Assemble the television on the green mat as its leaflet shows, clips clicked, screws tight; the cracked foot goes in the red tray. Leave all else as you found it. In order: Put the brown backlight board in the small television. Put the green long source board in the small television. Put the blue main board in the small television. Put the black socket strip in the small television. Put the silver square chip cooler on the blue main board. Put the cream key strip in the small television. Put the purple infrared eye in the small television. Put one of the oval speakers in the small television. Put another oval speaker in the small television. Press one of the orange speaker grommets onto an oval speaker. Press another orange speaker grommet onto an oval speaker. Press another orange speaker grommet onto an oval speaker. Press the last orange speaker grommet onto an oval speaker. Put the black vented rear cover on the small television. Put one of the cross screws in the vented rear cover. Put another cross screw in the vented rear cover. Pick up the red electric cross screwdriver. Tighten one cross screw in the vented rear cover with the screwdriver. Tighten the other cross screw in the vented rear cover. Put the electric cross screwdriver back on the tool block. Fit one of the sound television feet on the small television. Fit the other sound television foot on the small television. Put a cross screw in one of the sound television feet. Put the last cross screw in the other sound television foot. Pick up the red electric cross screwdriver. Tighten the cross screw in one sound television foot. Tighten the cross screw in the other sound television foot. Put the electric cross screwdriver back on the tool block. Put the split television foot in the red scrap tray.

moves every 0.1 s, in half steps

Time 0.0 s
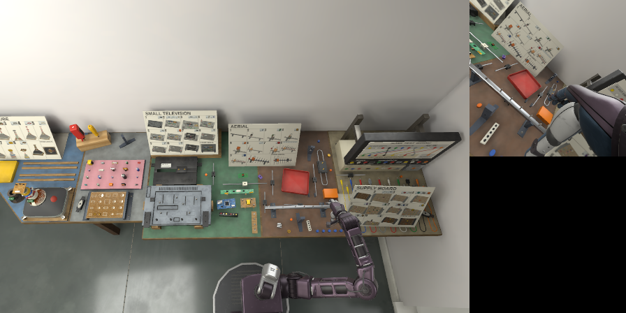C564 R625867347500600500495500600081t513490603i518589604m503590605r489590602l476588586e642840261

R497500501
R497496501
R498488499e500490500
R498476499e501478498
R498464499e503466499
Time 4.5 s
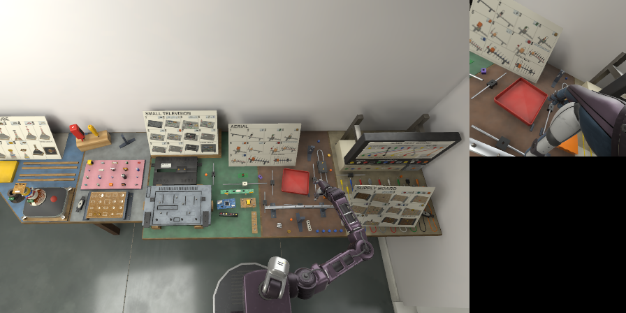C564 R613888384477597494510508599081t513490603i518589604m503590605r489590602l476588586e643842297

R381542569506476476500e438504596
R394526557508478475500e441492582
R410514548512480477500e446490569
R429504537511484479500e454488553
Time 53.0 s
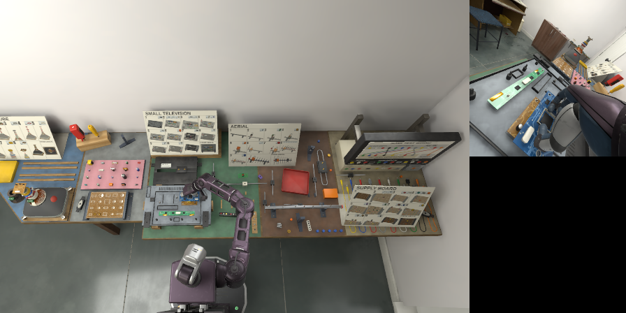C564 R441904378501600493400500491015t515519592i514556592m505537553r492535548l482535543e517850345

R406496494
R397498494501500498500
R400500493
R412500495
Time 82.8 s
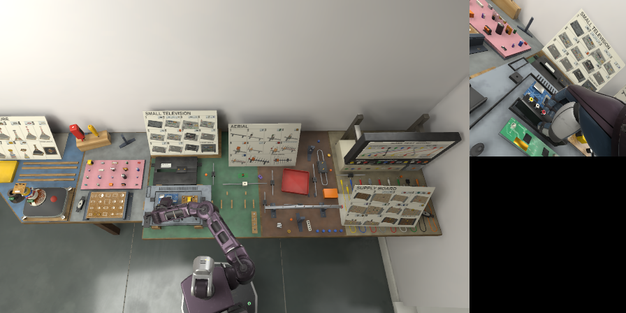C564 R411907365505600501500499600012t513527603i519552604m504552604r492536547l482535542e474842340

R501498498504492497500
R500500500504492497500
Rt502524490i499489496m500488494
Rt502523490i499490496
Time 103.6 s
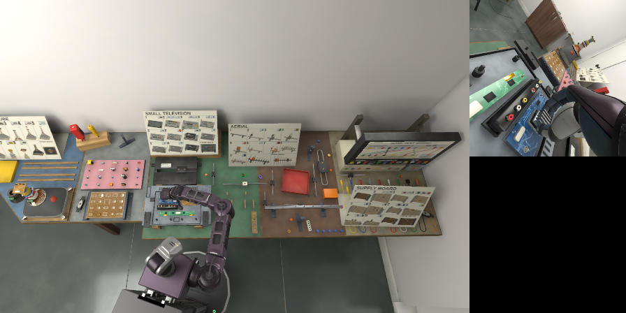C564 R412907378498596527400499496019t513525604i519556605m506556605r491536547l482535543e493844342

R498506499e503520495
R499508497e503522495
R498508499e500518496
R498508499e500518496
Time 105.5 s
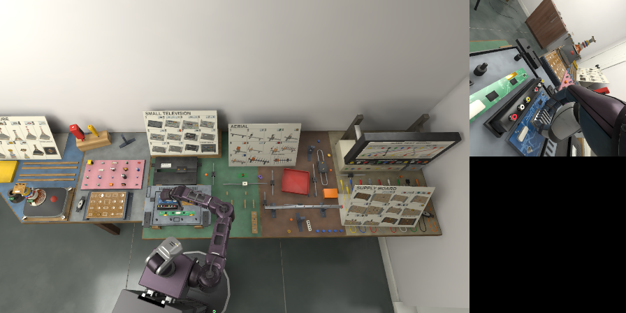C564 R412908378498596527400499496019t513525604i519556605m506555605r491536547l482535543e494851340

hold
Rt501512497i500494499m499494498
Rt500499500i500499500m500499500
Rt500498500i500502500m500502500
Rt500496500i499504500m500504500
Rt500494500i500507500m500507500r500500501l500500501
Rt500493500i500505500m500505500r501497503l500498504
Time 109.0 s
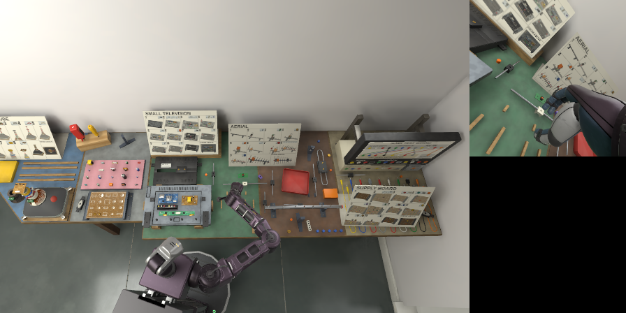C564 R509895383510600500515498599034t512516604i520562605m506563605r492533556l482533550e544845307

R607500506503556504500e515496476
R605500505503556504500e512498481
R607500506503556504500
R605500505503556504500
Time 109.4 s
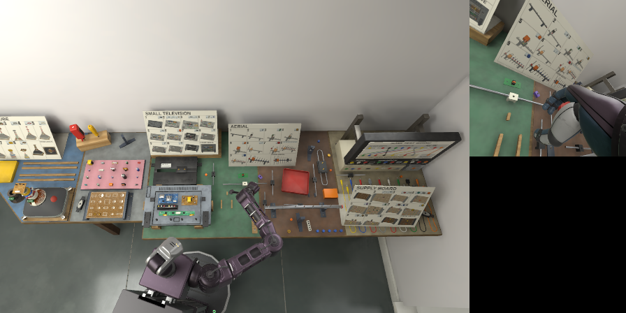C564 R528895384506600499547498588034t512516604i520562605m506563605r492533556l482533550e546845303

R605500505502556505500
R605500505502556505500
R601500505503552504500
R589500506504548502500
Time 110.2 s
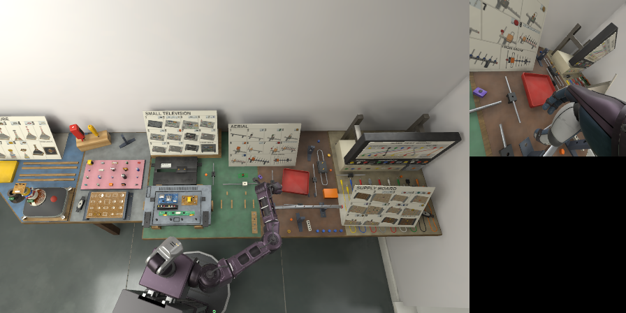C564 R559896385500600499587501549034t512516604i520562605m506563605r492533556l482533550e545844306

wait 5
R496498498
hold
hold
hold
B501499496
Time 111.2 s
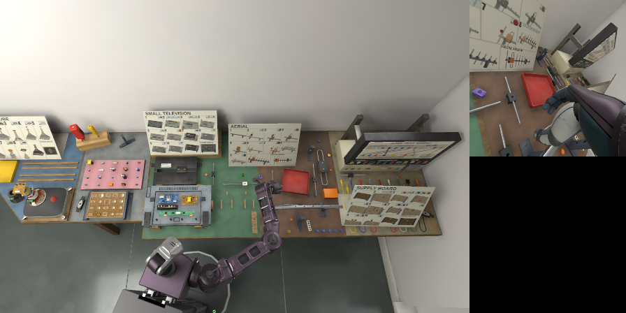C564 R559896385500600500587500549034t512516604i520562605m506563605r492533556l482533550e545844306

B505497484
B511494467
B517491451
B520488440
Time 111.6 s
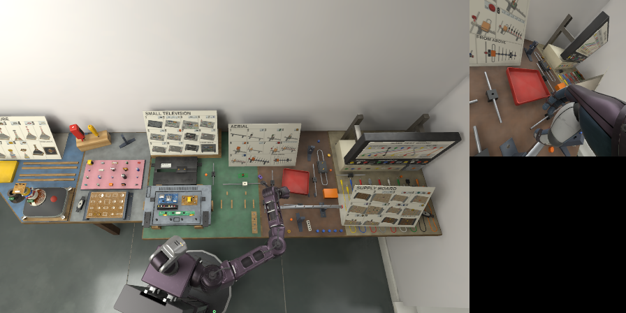C564 R569895379500600500590500543034t512516604i520562605m506563605r492533556l482533550e551844299

B522486433
B522486432
B521487435
B519489444
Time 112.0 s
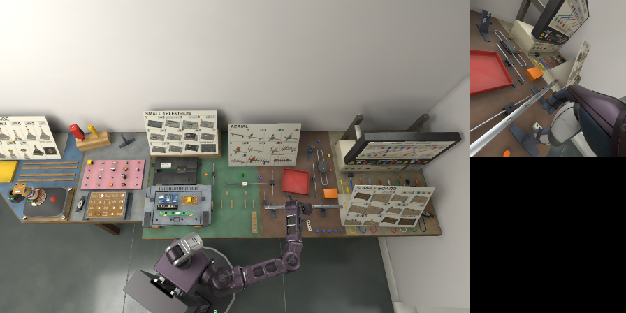C564 R601896355500600500597500523034t512516604i520562605m506563605r492533556l482533550e565844283

B514492458
R496498500 B508495475
hold
hold
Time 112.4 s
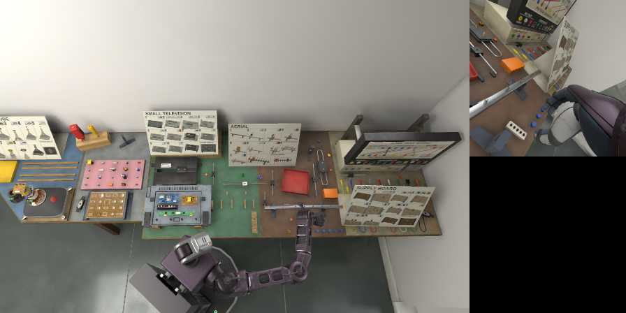C564 R612896344500600500599500514034t512516604i520562605m506563605r492533556l482533550e570844274

hold
hold
hold
hold
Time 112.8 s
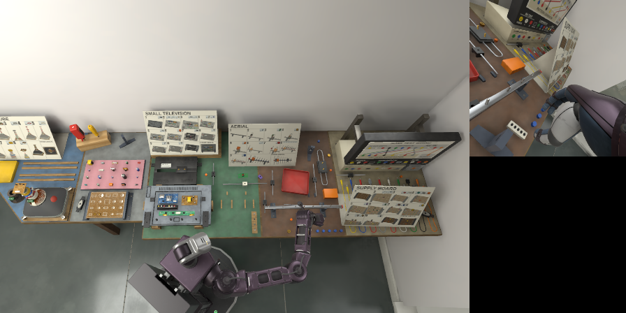C564 R612896344500600500599500515034t512516604i520562605m506563605r492533556l482533550e570845275

hold
hold
hold
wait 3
R498508499t500501500i500499500m500499500
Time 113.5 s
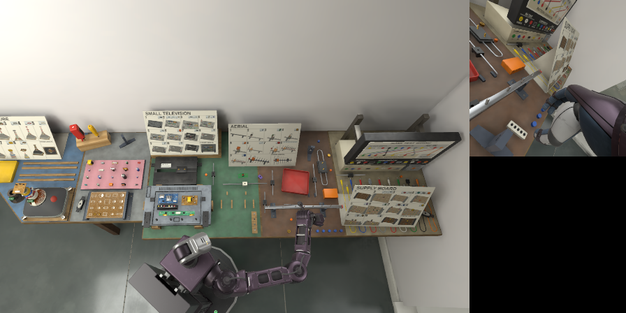C564 R612896344500600500599500515034t512516604i520562605m506563605r492533556l482533550e570845275

R498522499t500504500i500498500m500498500r500500499
R500548500t500500501i499500500m499500500r500501500
R501570503t500500501i500501500m499500500
R501594503t500499500i500501500m500501500
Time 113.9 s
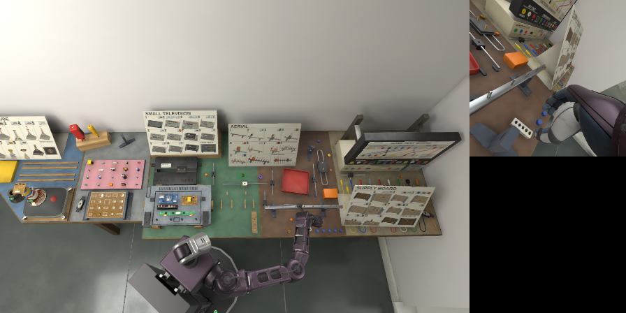C564 R612904344500600499599500515032t512517605i520562605m505562605r492534556l482533550e568848276

R502604501
R500596500m501500500
R500580500r500499500
R498554499
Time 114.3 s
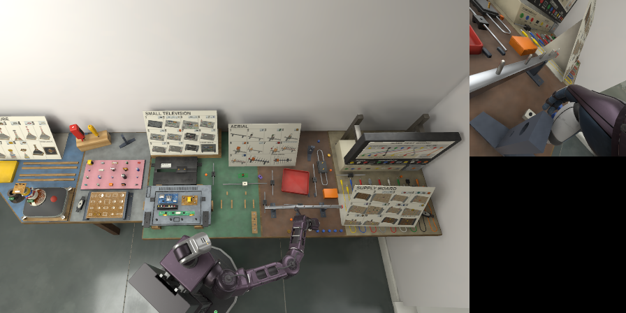C564 R613924344499600499599501515032t512517604i520562605m506562605r492534556l482533550e564857281

R498534499
R498514499
R498504499501500498500
hold
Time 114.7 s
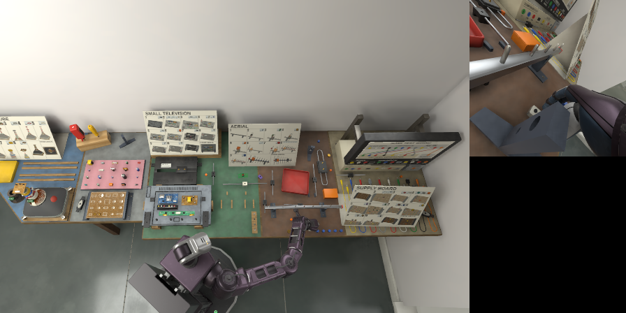C564 R613927344500600500599500515032t512517604i520562605m506562605r492533556l482533550e563860282

hold
hold
Rt500512500i500489500m500488500
hold
Rt500502500i500498500m499499500
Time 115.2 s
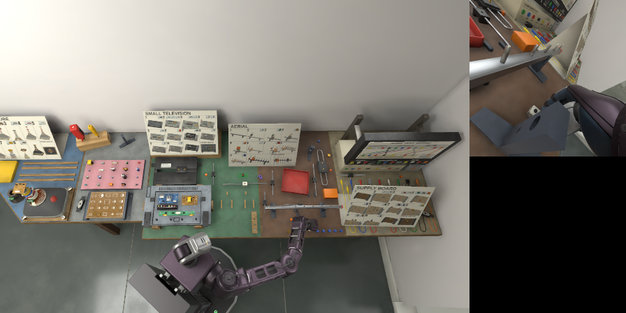C564 R613927344500600500599500515014t512526605i520553605m506553605r492533556l482533550e563860282

Rt501509497i499496498m499496498r500501499l500500499
Rt502517494i499492497m499492496r500500497l500500498
Rt502523492i498488497m500488496l501500498
Rt502519493l501500498
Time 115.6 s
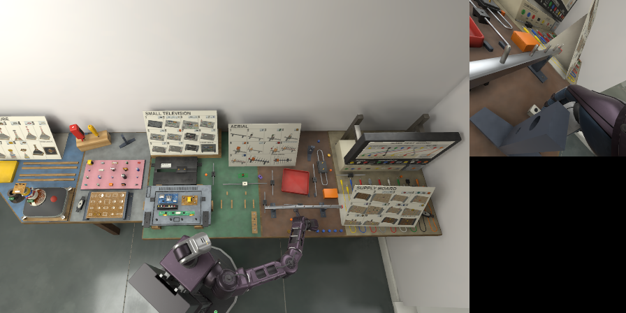C564 R613927344500600500599500515011t513529604i519553605m505552605r492533553l482533548e563860282

Rr500500498l501500498
R497492501r500500498
R497482501r500500498l500500498e507484495
R497458501r500500498l500500498
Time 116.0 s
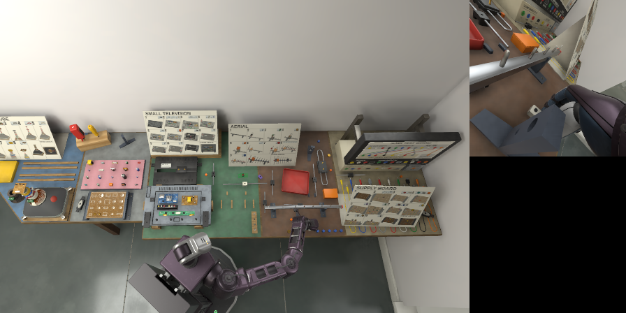C564 R613925344500600500599500515011t513529604i519552605m506552605r492533551l482533546e563859282

R496432498500498500500
R487408502500494500500i499490496r500500498l500500498
R474392507500486500500
R460390513500478500500
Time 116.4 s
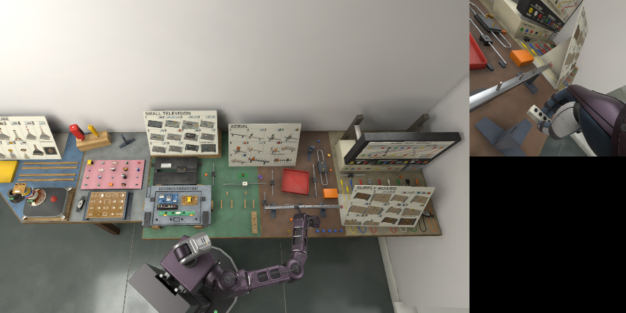C564 R610908345501600500598499520011t513529604i519552605m506552605r492533549l482533544e568851276

R444400516500468500500r500501499l500501499
R431420520499462502500e513464475
R422444525499456502500e509470478
R414468527499452502500
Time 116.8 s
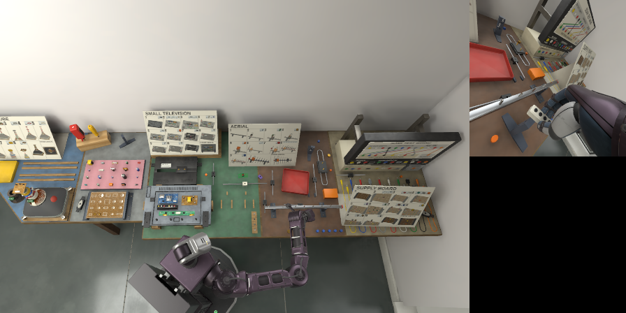C564 R597894349500600500589500545011t513529604i519552605m506552605r492534548l482534543e570844271

R408486529500446500500r499501499l500501499
R406494530500444500500
R401500530499444502500
R397500532499444502500
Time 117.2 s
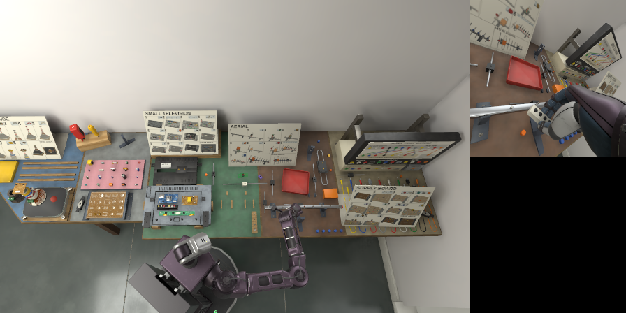C564 R579893355501600500567500574011t513529604i519552605m506552605r491535547l482535543e570844270

R397500532500442500500r500501499e499498511
R400498531502442501500
R400498531501442503500
R400500531499444502500
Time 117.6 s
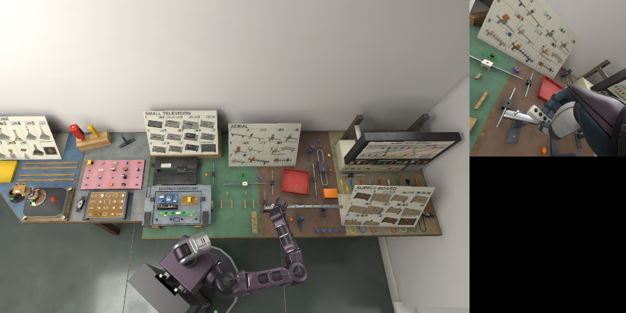C564 R560893361500600500534500594011t513529604i519552605m506552605r491536547l482535542e570844273

R398500531500442500500
R398500531500442500500
R401498530500444500500e490496545
R400498531499444502500e487494552
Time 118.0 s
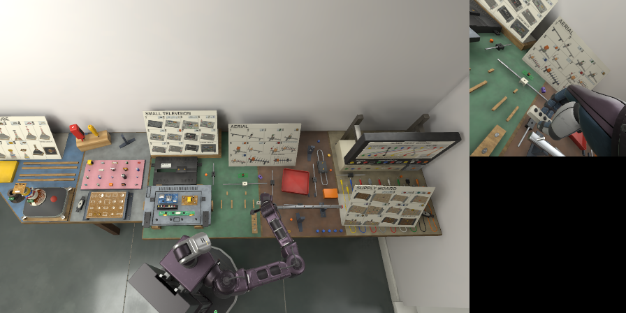C564 R541893368501600500497500600011t513529604i519552605m506552605r491536547l482535542e568845281

R400498531499442502500e483498554
R398500531499442502500e478500559
R398500531502442501500e474500563
R400498531502444501500
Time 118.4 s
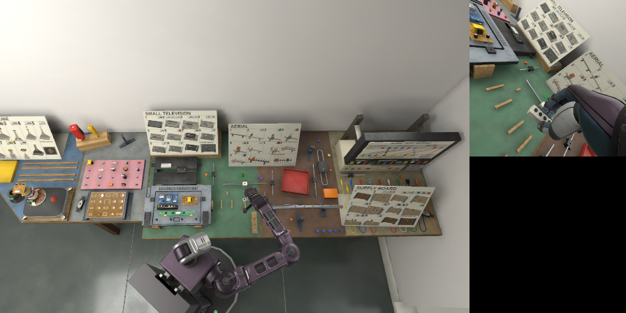C564 R522893374500600500459500591011t513529604i519552605m506552605r491536547l482535542e564844293

R400498531500444500500
R400498531500444500500
R398500531500442500500
R398500531500442500500
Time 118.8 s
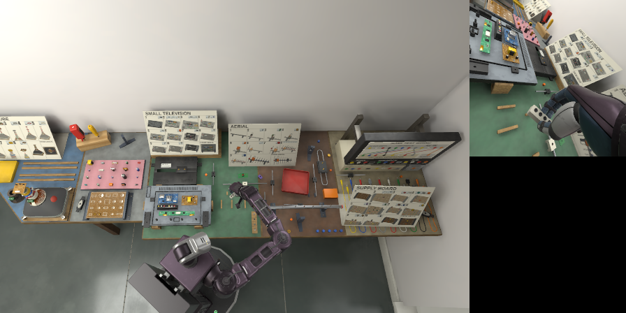C564 R503893380500600500428501569011t513529604i519552605m506552605r491536547l482535542e556845307

R399500529500442500500
R405498527502446501500
R415498525502452501500i499491497m499490495
R433498519502462501500
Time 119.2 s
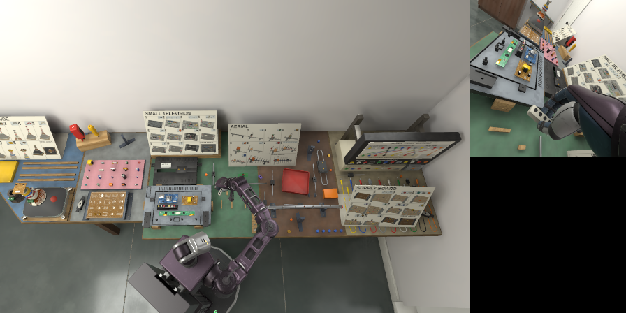C564 R486893386500600500408500540011t513529604i519552605m506552605r491536547l482535542e543848320

R452500514500474500500
R474500507500486500500
R487500502
hold
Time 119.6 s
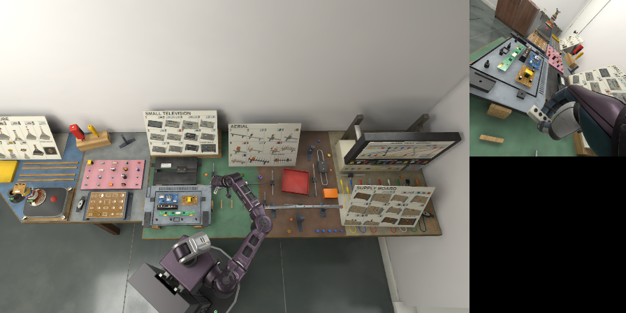C564 R481893387500600500405500532011t513529604i520552605m506552605r491536547l482535542e536848325

hold
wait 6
R501500498
hold
hold
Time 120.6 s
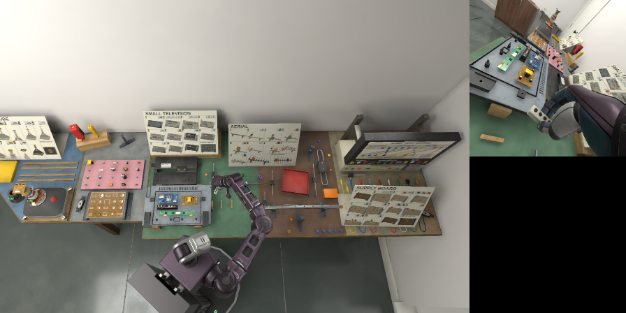C564 R482893387500600500405500532011t513529604i520552605m506552605r491536547l482535542e537848325

hold
B500501501
B496506506
B490516515
B482527526
